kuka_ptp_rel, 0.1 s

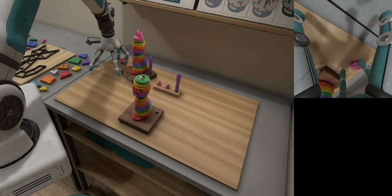R joints -43 45 86 -5 46 44, 530 419 35, 9 0 -100, 100 3 9, 137, tips 0 -119 127, 111 -36 130, 33 45 146, -32 45 147, -111 -36 130. Torso joints 677. Base. Camera 157 -409 570, 44 62 -65, 83 -56 3

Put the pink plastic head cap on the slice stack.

PTP_REL {A1 0.10, A2 1.18, A3 -1.75, A4 0.05, A5 0.56, A6 -0.17}
GRIP(136.6)
